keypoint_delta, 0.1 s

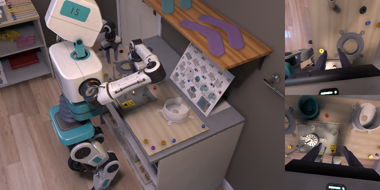R -25 1162 1341, 0 100 1, 41 1 -91, 91. L -201 1228 1635, 1 100 0, 80 -1 60, 46. Base. Camera 2142, 0 69 72, 100 0 0

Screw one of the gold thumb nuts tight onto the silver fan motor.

R526504455501501499499499498 L476520471492500507504500493 B500500500
